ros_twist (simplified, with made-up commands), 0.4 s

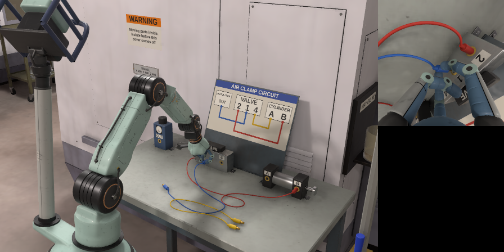R 622 58 51, 43 0 -90, 90 -1 43, 19, tips 0 28 101, 12 1 142, -12 1 142. Base. Camera -734 -939 958, 72 57 -40, 62 -78 -1

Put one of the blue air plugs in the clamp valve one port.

twist: {linear: {x: 0.028, y: -0.004, z: 0.001}, angular: {x: -0.01, y: 0.02, z: -0.02}}
gripper: {position: 0.015}
thumb: {thumb_x: 0.000, thumb_y: 0.000, thumb_z: 0.000}
index: {index_x: 0.000, index_y: 0.000, index_z: 0.000}
middle: {middle_x: 0.000, middle_y: 0.000, middle_z: 0.000}
cmd_vel: {linear: {x: 0.000, y: 0.000}, angular: {z: 0.000}}
